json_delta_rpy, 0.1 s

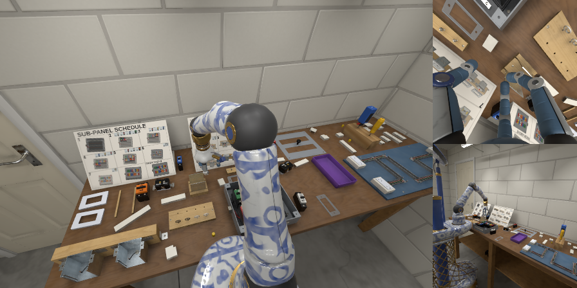R 516 49 1009, -2 -7 -100, -25 97 -6, 40, tips 0 -60 147, 10 6 146, -10 6 147. Base. Camera 21 130 1624, 72 -18 -67, -25 -97 0

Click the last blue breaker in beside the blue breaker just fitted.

{"arm": {"position": {"x": 6.2, "y": 5.5, "z": -0.3}, "rotation": {"roll": 0.2, "pitch": 0.2, "yaw": 4.1}}}
